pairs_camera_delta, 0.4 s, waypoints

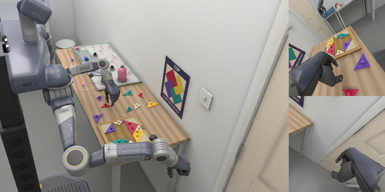R 137 336 1186, -8 81 58, 89 -20 40, 18, tips 15 24 125, 15 70 126, 7 43 74, -10 40 66, -22 39 60. L -209 41 1669, -13 83 54, -63 -49 61, 17, tips 15 -24 124, 15 -70 126, 7 -43 74, -10 -40 66, -22 -39 59. Base. Camera 1094, 8 -81 -58

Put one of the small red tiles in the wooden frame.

R: position x=+0 y=+0 z=+0 grip=-1 thumb thumb_x=+0 thumb_y=+0 thumb_z=+0 index index_x=+0 index_y=+0 index_z=+0 middle middle_x=+0 middle_y=+0 middle_z=+0 ring ring_x=+0 ring_y=+0 ring_z=+0 little little_x=+1 little_y=+0 little_z=-1 | L: position x=-31 y=-19 z=+55 rotation rx=+3.4 ry=-5.7 rz=-7.1 grip=-1 thumb thumb_x=+0 thumb_y=+0 thumb_z=+0 index index_x=+0 index_y=+0 index_z=+0 middle middle_x=+0 middle_y=+0 middle_z=+0 ring ring_x=+0 ring_y=+0 ring_z=+0 little little_x=+1 little_y=+1 little_z=+1 | base forward=+0 left=+0 turn_left=+0.0
